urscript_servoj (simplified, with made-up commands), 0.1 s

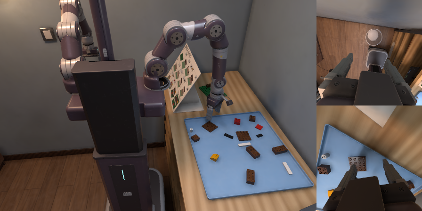R joints 86 32 39 102 6 6 -138, 84 -497 64, 1 0 -100, 71 -70 1, 78. L joints 5 33 16 94 0 37 -5, 477 225 196, 0 0 -100, 0 -100 0, 94. Torso joints 800. Base. Camera -867 -187 886, 79 0 -62, -3 -100 -4
right: servoj([1.5033, 0.5671, 0.6862, 1.7889, 0.1026, 0.1009, -2.4020])
right: rq_move(43)
left: servoj([0.0896, 0.5718, 0.2787, 1.6457, 0.0002, 0.6470, -0.0896])
left: rq_move(0)
set_torso([0.800])
set_base([0.000, 0.000, 0.0000])

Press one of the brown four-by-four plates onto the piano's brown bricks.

right: servoj([1.5975, 0.5640, 0.6962, 1.8382, 0.0387, 0.0432, -2.3279])
set_base([0.000, 0.000, -0.0002])
